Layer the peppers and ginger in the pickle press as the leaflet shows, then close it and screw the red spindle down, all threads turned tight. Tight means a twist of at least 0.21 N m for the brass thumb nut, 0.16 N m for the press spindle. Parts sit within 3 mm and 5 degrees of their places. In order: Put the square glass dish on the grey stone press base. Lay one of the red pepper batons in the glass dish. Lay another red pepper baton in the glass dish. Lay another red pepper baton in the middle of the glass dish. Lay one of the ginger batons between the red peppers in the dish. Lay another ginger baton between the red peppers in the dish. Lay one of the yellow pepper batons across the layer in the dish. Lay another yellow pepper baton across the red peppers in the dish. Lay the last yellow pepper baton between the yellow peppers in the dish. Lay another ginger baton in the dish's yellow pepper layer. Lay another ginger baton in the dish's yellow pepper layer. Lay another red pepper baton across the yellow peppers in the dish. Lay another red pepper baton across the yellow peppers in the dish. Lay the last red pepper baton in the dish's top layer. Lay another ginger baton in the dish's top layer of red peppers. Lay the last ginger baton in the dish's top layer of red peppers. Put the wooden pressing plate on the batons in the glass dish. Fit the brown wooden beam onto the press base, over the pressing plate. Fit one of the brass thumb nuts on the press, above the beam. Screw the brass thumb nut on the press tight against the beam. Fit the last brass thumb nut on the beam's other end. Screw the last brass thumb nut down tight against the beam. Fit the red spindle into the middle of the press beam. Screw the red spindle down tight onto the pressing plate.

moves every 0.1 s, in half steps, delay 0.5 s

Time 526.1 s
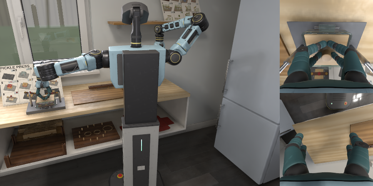C522 R536585629500600500401500485112t519434631i519566631m481566631r481434631e594516580 L333643573500600500407500463000t518509628i519494627m481481631r481520631e375576511

Lt500511502i500488503m500500499r500499499
Lt500515503i500482504m500494500r500505500
Lt500513502i500484503m500494500r500505500
Lm500494500r500505500
Lm500497500r500503500
Lm500499500r500501500
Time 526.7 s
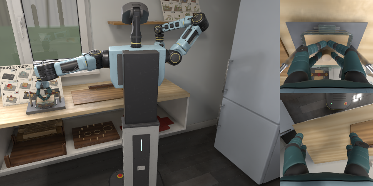C522 R536585629500600500401500485112t519434631i519566631m481566631r481434631e594516580 L333643573500600500407500463002t518510629i519492627m481481631r481520631e375576511

L502496499
L502488499
L502474499
L502454499
L502434499t500506500i500494500m500494500r500506500e501502497
L504412499t500508500i500492500m500492500r500508500
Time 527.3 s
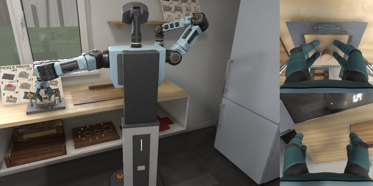C522 R536585629500600500401500485112t519434631i519566631m481566631r481434631e594516580 L333643573500600500407500463034t518525631i519475631m481474631r481525631e375576511

L504398499m500493500
L503406497
L501426497
L502454499
L502476499
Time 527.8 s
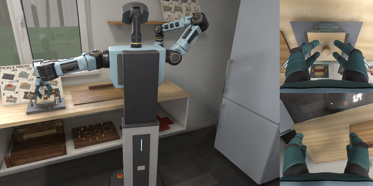C522 R536585629500600500401500485112t519434631i519566631m481566631r481434631e594516580 L333635574500600500407500463041t518529631i519472631m481471631r481529631e375576510

hold
hold
hold
hold
hold
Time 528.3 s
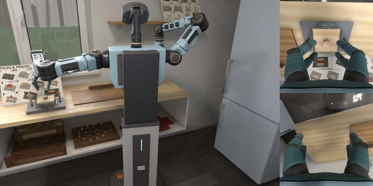C522 R536585629500600500401500485112t519434631i519566631m481566631r481434631e594516580 L333622573500600500407500463049t518533631i519467631m481467631r481533631e375575510

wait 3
L511498509500504500500
L522498522500510500500
L543498546500522500500e491502518
L565498571502534499500
L585498593502544499500
L596498609502552499500
L605498616500556500500
L609498621500558500500
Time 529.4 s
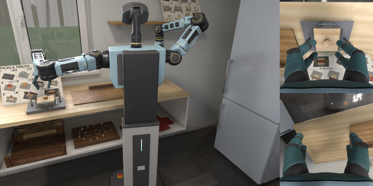C522 R536585629500600500401500485112t519434631i519566631m481566631r481434631e594516580 L334622575500600500406500466049t518533631i519467631m481467631r481533631e374574511

L609498621502558499500
L610500623502558499500
L609502621501558497500
L609508621501558497500
L609514621501558497500
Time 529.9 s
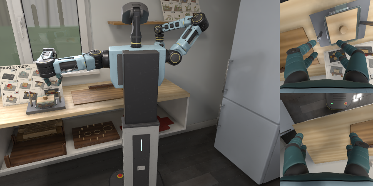C522 R536585629500600500401500485112t519434631i519566631m481566631r481434631e594516580 L350622594500600500400500495049t518533631i519467631m481467631r481533631e370571522

L609520621502558499500e509472632
L609526621502558499500e520470637
L609526621502558499500e530474638
L609528619502556499500
L607528620504556499500
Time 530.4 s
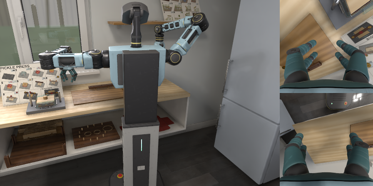C522 R536585629500600500401500485112t519434631i519566631m481566631r481434631e594516580 L369622617500600499405500532049t518533631i519467631m481467631r481533631e366566543

L607530620504556499500
L607530622504558499500
L607532620502558499500
L605540614504554499500
L588558597504546499500
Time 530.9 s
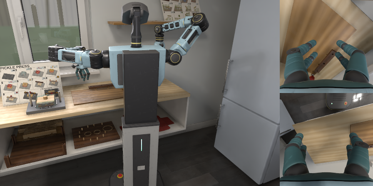C522 R536585629500600500401500485112t519434631i519566631m481566631r481434631e594516580 L387627638500600499421501562049t518533631i519467631m481467631r481533631e370562564

L567574572504534501500
L540574543504522501500
L520564523
L507542508
hold
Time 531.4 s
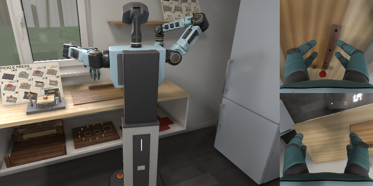C522 R537585629500600500401500485112t519434631i519566631m481566631r481434631e594516580 L409634663501600498452502588049t518533631i519467631m481467631r481533631e388565593

hold
hold
hold
hold
hold
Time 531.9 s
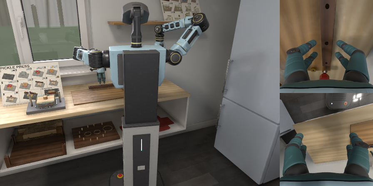C522 R537585629500600500401500485112t519434631i519566631m481566631r481434631e594516580 L415646670501600500463501593049t518533631i519467631m481467631r481533631e395571599

hold
L499498496
hold
hold
L499498496
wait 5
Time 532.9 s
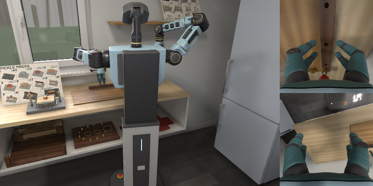C522 R537585629500600500401500485112t519434631i519566631m481566631r481434631e594516580 L415646670500600500463500593049t518533631i519467631m481467631r481533631e395571599

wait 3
L501508497
L501518497
L503532497
L504542499
L501544497
L499538498
L499524498
hold
L501504497
